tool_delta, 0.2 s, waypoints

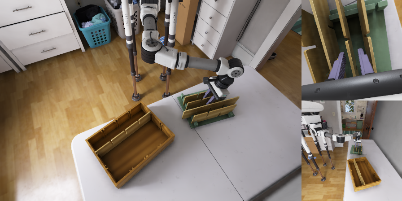R 289 737 493, -27 96 -8, -28 0 96, 28. Base. Camera 1545, -1 83 55, 100 1 0

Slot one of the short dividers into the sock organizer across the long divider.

R501500497501500500472 B500500500
